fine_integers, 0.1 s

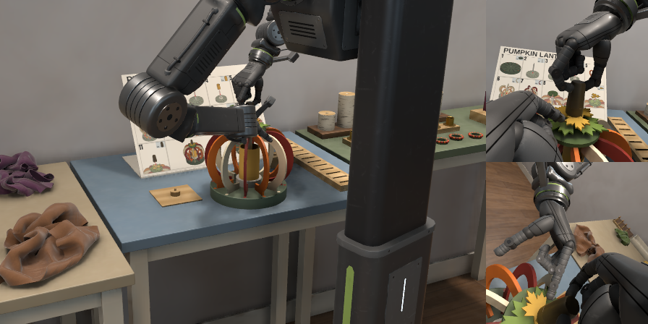R 354 -19 1035, 0 0 -100, -13 99 0, 9, tips 12 25 90, 16 55 91, 5 38 53, -9 36 47, -18 35 43. L 295 9 996, 12 -79 -60, -98 1 -20, 56, tips 13 7 104, 13 -86 105, 5 -36 62, -8 -33 56, -18 -33 50. Base. Camera -823 1020 1472, 71 -61 -35, -65 -76 1
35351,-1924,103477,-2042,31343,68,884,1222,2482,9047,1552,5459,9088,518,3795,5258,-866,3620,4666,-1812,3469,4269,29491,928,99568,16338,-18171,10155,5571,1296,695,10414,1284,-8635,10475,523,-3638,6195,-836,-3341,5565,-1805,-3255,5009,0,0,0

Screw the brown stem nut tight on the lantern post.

35512,-2004,103032,-1966,31370,28,0,1922,4882,7547,1952,3358,7688,520,3797,5249,-897,3561,4717,-1773,3468,4272,29548,895,99528,16329,-18174,10138,5447,1301,706,10411,1270,-8364,10563,524,-3699,6152,-841,-3338,5570,-1786,-3257,5014,-2,0,0
